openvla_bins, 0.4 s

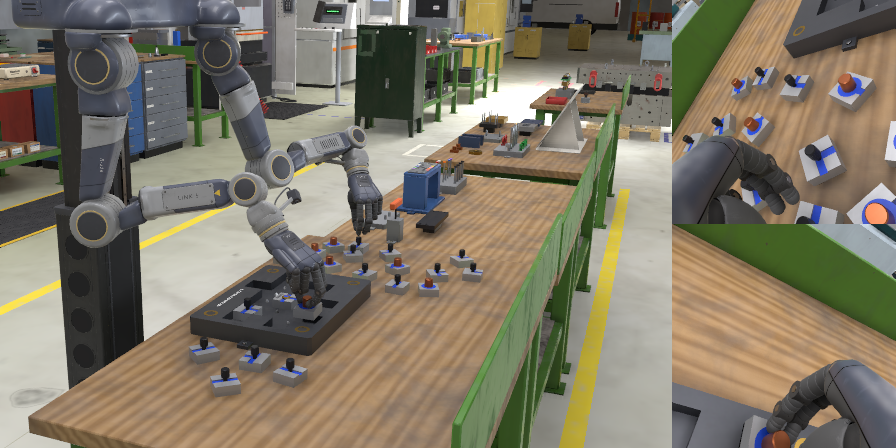R -57 144 1554, 5 94 35, 81 17 -57, 11, tips 15 33 124, 24 60 125, 6 59 125, -10 43 56, -22 42 51. L 60 10 2090, -2 96 27, -34 -26 90, 22, tips 15 -28 124, 23 -66 126, 6 -65 125, -10 -40 66, -21 -39 59. Base. Camera 640, 2 -96 -27

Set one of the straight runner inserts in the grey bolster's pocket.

127 135 128 130 128 129 0 128 128 128 128 128 128 128 128 128 128 128 128 128 128 128 128 145 133 128 118 125 19 128 122 128 128 137 128 128 135 128 128 128 128 128 128 128 128 128 128
